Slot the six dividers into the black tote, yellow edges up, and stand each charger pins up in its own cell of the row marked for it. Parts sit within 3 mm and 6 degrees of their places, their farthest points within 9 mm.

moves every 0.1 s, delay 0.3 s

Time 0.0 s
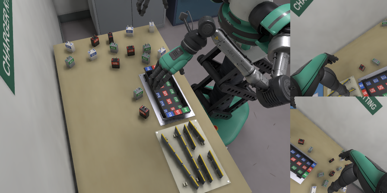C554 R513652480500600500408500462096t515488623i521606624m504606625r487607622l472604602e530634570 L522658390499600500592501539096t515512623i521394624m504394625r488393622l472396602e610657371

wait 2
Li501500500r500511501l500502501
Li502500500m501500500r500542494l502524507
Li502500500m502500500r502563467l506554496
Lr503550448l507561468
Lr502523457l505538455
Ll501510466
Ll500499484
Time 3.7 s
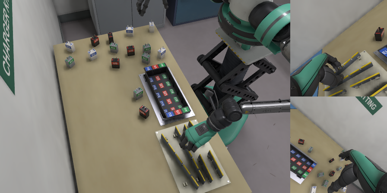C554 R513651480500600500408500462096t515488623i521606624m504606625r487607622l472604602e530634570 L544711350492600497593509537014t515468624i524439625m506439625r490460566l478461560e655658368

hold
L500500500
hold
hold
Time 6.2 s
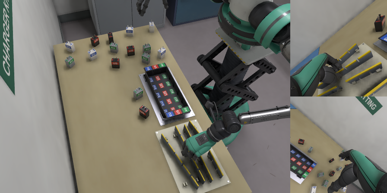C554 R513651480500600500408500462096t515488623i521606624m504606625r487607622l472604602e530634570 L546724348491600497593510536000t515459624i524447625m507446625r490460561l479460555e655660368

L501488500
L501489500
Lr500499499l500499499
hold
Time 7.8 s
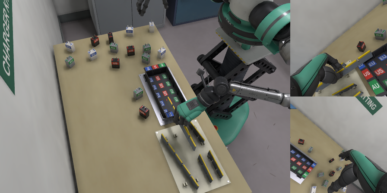C554 R513651480500600500408500462096t515488623i521606624m504606625r487607622l472604602e530634570 L537708378491599496593510534000t516460624i524447625m507447625r490457556l478458551e648664367

L486502550500501500500e462521509
L486502548e461518511
L486502546
L488501540499501500500
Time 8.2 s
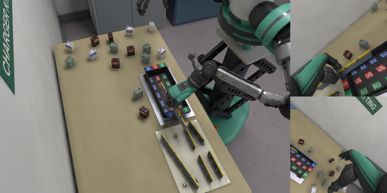C554 R513651480500600500408500462096t515488623i521606624m504606625r487607622l472604602e530634570 L531708399491599496594510533000t516460624i524446625m507447625r490457556l478458551e634674370

L491501532
L494501524
L496501517
L497500509
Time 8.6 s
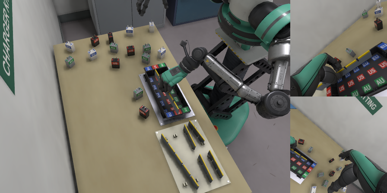C554 R513651480500600500408500462096t515488623i521606624m504606625r487607622l472604602e530634570 L526709417491599495594510532000t516460624i524446625m507447625r490457556l478458551e618682375

hold
hold
hold
L500501500499502499500
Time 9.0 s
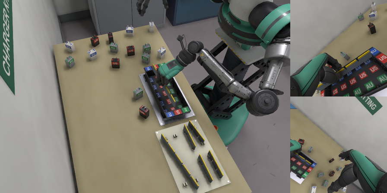C554 R513651480500600500408500462096t515488623i521606624m504606625r487607622l472604602e530634570 L523710427491599495594510532000t516460624i524446625m507447625r490457556l478458551e612685379

L499504500499504499500
L499509500
L500513500
L500512501
L500509501
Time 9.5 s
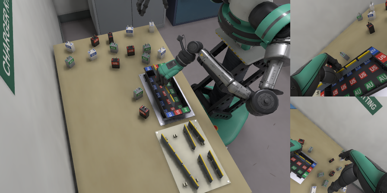C554 R513651480500600500408500462096t515488623i521606624m504606625r487607622l472604602e530634570 L523710427492599494595510529000t516460624i524446625m507447625r490457556l478458551e612685379

L500507500503500501500
L501509499505500502500
L502507499504500501500
L501504499
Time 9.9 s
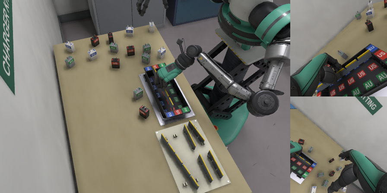C554 R513651480500600500408500462096t515488623i521606624m504606625r487607622l472604602e530634570 L523715427492599494595510529000t515460624i524446625m507447625r490457556l478458551e613686380

hold
hold
L501511500t502485494i498508497m499507497
L501519500t502482493i498510496m499508496e504502500
